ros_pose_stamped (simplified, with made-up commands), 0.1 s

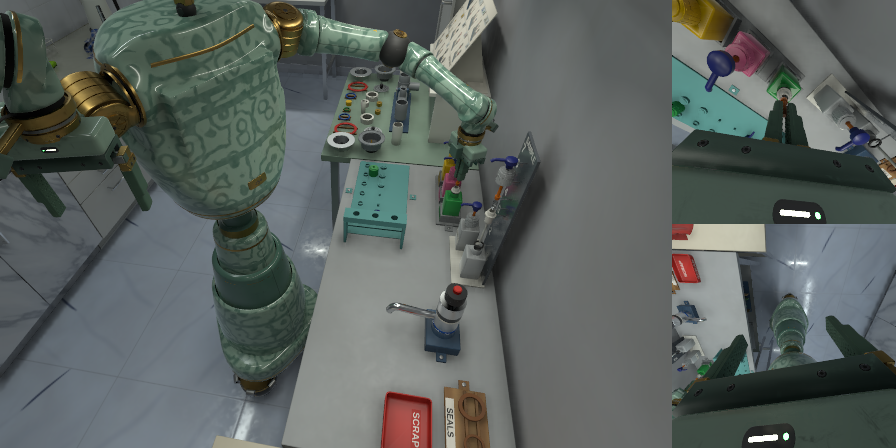R 278 -361 522, 0 0 -100, -72 -69 -1, 110. L 504 449 170, 1 1 -100, 84 -54 1, 6. Base. Camera 782 -453 880, -44 53 -72, 78 63 -1
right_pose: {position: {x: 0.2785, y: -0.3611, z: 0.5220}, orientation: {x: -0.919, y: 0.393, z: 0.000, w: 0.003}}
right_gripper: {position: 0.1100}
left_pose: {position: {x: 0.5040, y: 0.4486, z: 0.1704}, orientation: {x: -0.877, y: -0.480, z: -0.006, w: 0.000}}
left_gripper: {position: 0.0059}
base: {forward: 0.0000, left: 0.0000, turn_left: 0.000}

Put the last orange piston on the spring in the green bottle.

right_pose: {position: {x: 0.2786, y: -0.3610, z: 0.5220}, orientation: {x: -0.919, y: 0.393, z: 0.000, w: 0.003}}
left_pose: {position: {x: 0.5043, y: 0.4486, z: 0.1670}, orientation: {x: -0.877, y: -0.481, z: -0.006, w: 0.001}}
left_gripper: {position: 0.0000}
